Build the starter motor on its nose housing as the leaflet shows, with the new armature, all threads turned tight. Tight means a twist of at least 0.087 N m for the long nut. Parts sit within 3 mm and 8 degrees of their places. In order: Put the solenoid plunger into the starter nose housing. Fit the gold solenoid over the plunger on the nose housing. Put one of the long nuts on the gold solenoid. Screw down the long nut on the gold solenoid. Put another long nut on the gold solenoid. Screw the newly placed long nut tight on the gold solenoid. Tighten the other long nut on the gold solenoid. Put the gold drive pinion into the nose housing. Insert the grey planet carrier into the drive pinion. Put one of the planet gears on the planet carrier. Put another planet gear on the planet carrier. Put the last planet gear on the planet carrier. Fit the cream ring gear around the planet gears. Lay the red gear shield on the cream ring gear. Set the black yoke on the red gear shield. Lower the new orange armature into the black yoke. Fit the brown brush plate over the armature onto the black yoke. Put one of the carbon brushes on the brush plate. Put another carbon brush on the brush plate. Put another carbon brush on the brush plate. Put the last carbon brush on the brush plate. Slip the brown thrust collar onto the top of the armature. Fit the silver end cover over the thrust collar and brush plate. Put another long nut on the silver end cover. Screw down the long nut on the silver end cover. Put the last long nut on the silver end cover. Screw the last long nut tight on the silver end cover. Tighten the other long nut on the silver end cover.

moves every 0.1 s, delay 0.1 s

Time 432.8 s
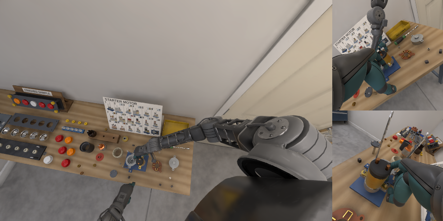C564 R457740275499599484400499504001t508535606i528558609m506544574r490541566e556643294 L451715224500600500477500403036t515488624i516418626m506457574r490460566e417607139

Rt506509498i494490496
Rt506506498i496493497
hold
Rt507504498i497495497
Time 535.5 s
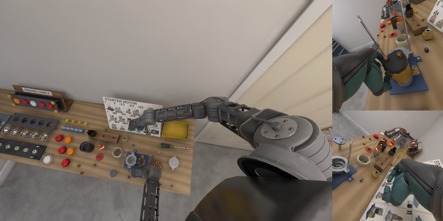C564 R450713314499600499400499503005t518532606i518562608m506543574r490540566e558631314 L456742255498599515599500511004t517467606i519438608m506456570r490459562e483650171

Lt501491497i501510497
Lt499491498i501510497
hold
Li502508496
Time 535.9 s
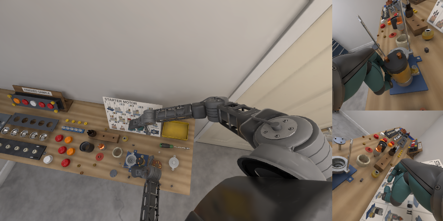C564 R450713314499600499400499503005t518532606i518562608m506543574r490540566e558631314 L456742255498599515599500511000t517464606i518443608m506456570r490459562e483650171

Lt499492496
Lt499492496i503509496
Lt498491496
hold
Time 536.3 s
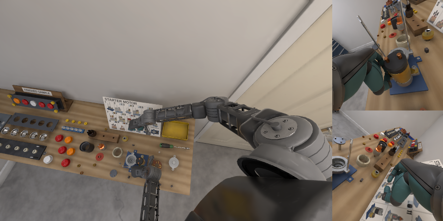C564 R450714314499600499400499503005t518532606i518562608m506543574r490540566e558631314 L456742255498599515599500511000t515463606i521443608m506456570r490459562e483650171

Lt499490497i500509496
Li499510496
Lt497498500i502503499
Lt496500500i503500499
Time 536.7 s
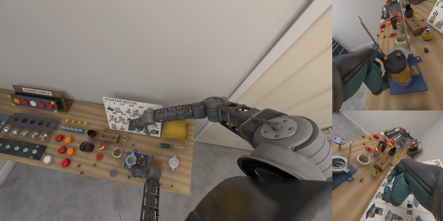C564 R450714314499600499400499503005t518532606i518562608m506543574r490540566e558631314 L456741255498599515599500511000t511461606i525445609m506456570r490459562e483650171

Lt495502500i503497499
Lt498503500
Lt504504500i498495500
Lt509504499i493495500
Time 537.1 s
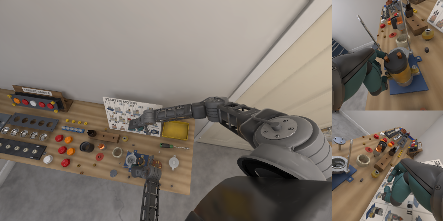C564 R450713314499600499400499503005t518532606i518562608m506543574r490540566e558631314 L456742255498599515599500511000t507464606i528443608m506456570r490459562e483650171

Lt510503499i491496500
Lt507501500i494500500
Lt503497500i497505499
Lt501492498i500509497
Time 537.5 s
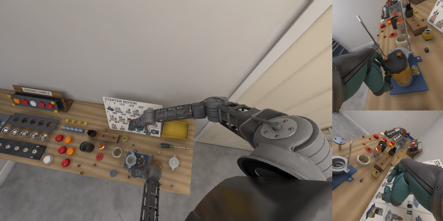C564 R450713314499600499400499503005t518532606i518562608m506543574r490540566e558631314 L456742255498599515599500511004t518467606i519439608m506456570r490459562e483650171

Lt501490497i502510497
Lt499492497
hold
Lt499492496i501508496
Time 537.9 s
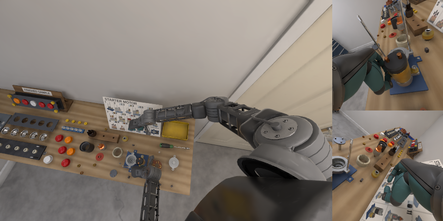C564 R450714314499600499400499503005t518532606i518562608m506543574r490540566e558631314 L456742255498599515599500511000t517463606i520443608m506456570r490459562e483650171

Lt498492496
hold
Lt499491497i502509496
Lt499490497
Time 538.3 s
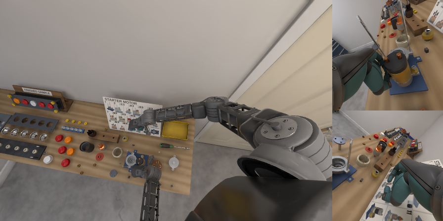C564 R450713314499600499400499503005t518532606i518562608m506543574r490540566e558631314 L456742255498599515599500511000t515463606i520443608m506456570r490459562e483650171

Li501510496
hold
Lt497499500i503501499
Lt495502500i503498499
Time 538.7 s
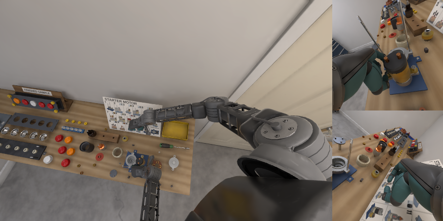C564 R450714314499600499400499503005t518532606i518562608m506543574r490540566e558631314 L456742255499599515599500511000t511461606i525445609m506456570r490459562e483650171

Li503497499
Lt501504499i500496499
Lt507504499i495495500
Lt510504499i491496500
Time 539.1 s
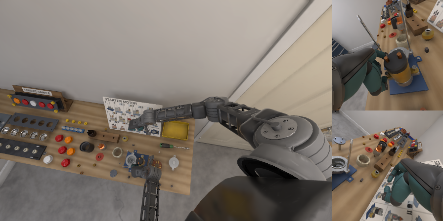C564 R450713314499600499400499503005t518532606i518562608m506543574r490540566e558631314 L456742255498599515599500511000t508464606i527441607m506456570r490459562e483650171

Lt508502500i492498500
Lt505499499i496503499
Lt502494499i500507498
Lt501491498i501510498
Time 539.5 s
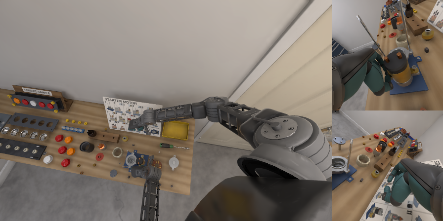C564 R450713314499600499400499503005t518532606i518562608m506543574r490540566e558631314 L456742255498599515599500511002t518466605i518440607m506456570r490459562e483650171

Lt499492498i501509497
hold
Lt499492497i502508496
Lt498492496
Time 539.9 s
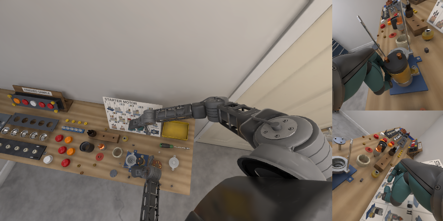C564 R450714314499600499400499503005t518532606i518562608m506543574r490540566e558631314 L456742255498599515599500511000t517464606i518443608m506456570r490459562e483650171

Lt498491496
Li502509496
Lt499491496i502509496
Lt500490497i502510496
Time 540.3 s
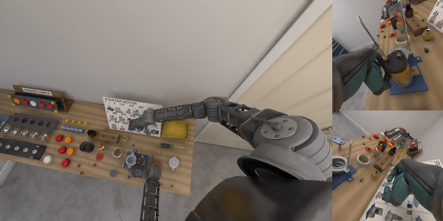C564 R450714314499600499400499503005t518532606i518562608m506543574r490540566e558631314 L456742255498599515599500511000t514463606i521443608m506456570r490459562e483650171

Lt500490497
Lt497498500i502502499
Lt496501500i502499499
Lt495503500i502497500
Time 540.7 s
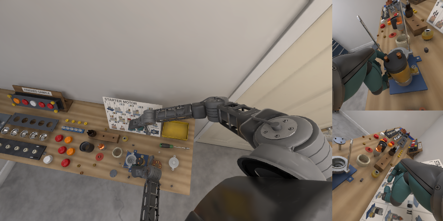C564 R450714314499600499400499503005t518532606i518562608m506543574r490540566e558631314 L456742255499599515599500511000t510461606i526446608m506456570r490459562e483650171

Lt499503500i501496500
Lt504504500i497495500
Lt509503500i492495500
Lt510503500i491497500
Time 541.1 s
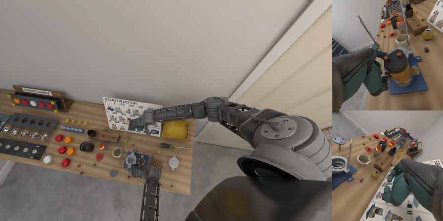C564 R450713314499600499400499503005t518532606i518562608m506543574r490540566e558631314 L456742255498599515599500511002t510465606i525440608m506456570r490459562e483650171

Lt506500499i494501499
Lt503496498i499506498
Lt501492497i501510497
Lt501491497i502510497
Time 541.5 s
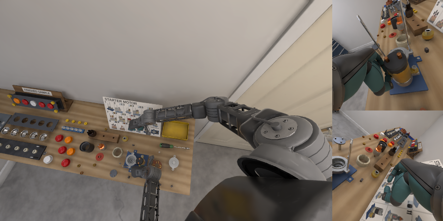C564 R450713314499600499400499503005t518532606i518562608m506543574r490540566e558631314 L456742255498599515599500511000t518465605i519442607m506456570r490459562e483650171

Lt499492498
hold
Lt498492497
Lt498491496
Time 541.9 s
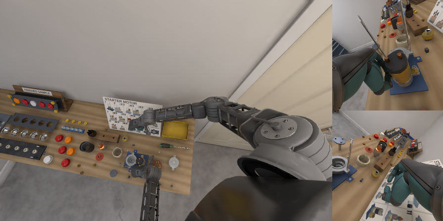C564 R450714314499600499400499503005t518532606i518562608m506543574r490540566e558631314 L456742255498599515599500511000t517464606i519443608m506456570r490459562e483650171

Li502509496
Lt499491496
Lt499490497
Li500509496
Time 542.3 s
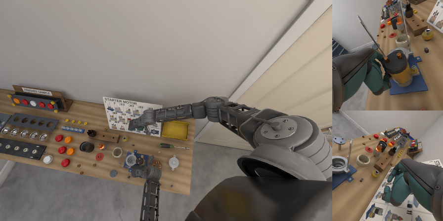C564 R450714314499600499400499503005t518532606i518562608m506543574r490540566e558631314 L456742255498599515599500511000t513463606i523444609m506456570r490459562e483650171

hold
Lt496500500i503501499
Lt495502500i503498499
Lt497503500
